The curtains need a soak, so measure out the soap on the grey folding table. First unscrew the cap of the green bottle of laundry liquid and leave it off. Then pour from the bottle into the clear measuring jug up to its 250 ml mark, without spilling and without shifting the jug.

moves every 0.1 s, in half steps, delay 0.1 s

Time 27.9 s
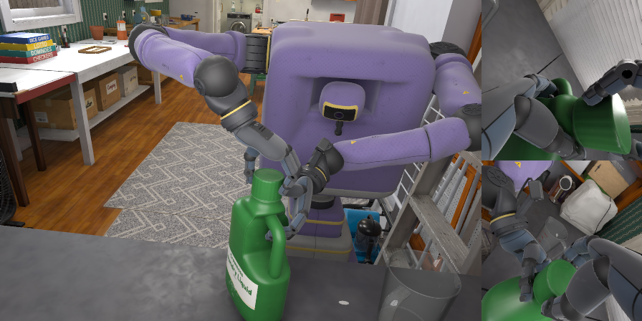C526 R517576382498600501597502475050t516507606i526572607m507572607e455532446 L519593383404500471476443578075t517500607i526409606m507409606e622558411

R509494501499406496500e559518444
R510494503499402496500e569512442
R510494505498400494500e579508441
R510496505500400494500e587508445
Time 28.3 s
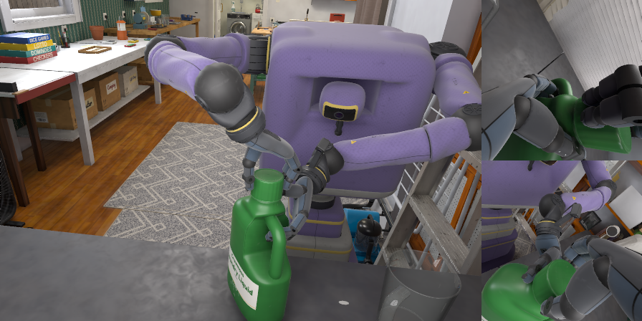C526 R517576381498600500593502537050t517506606i526572607m507572607e464534437 L519593383404501471476443578075t517500607i526409606m507409606e622558411

R510496505501400496500e594502448
R508496506499402498500e589496459
R508496506501414497500e577492471
R508498506501426497500e567470479
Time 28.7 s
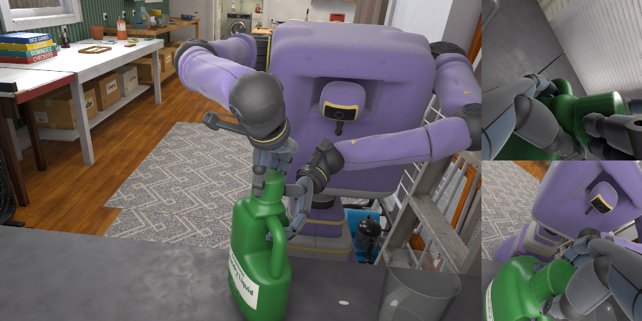C526 R517576381499600499545501589050t518506606i526572607m507572607e482535427 L519593383404501471476442578075t517499607i526409606m507409606e622558411

R506498506501432497500e561452485
R506498506501438497500e552456492
R506502504500452500500e540472495
R503502503500474500500
